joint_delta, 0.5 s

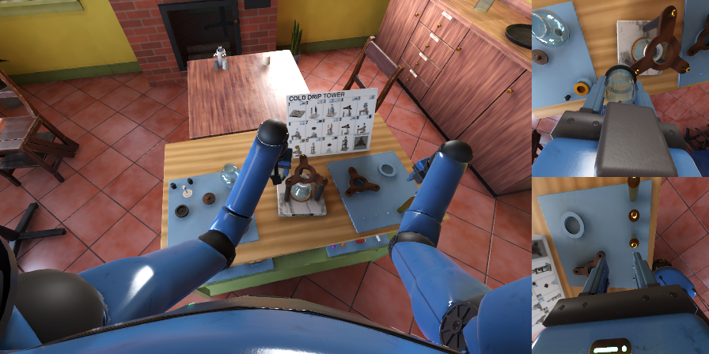R joints 32 30 75 -1 -94 -144, 561 -521 196, 15 -11 -98, -92 -37 -10, 45. L joints -26 25 97 0 -110 20, 546 -14 272, 18 -9 -98, -12 -99 6, 50. Torso joints 784. Base. Head 3 57. Camera 101 3 917, 54 3 -84, 5 -100 0

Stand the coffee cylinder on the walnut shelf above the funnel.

R549556364460617327500 L441710161505540562495 B500500500 E500500
